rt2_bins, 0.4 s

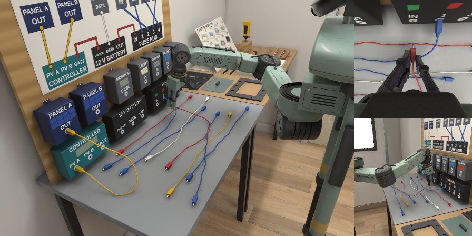R 765 -136 78, 24 -1 -97, -4 -100 0, 12. Base. Camera 174 795 648, 45 -73 -51, -87 -49 -6

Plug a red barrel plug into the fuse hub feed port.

0 155 127 121 127 128 136 255 128 128 128
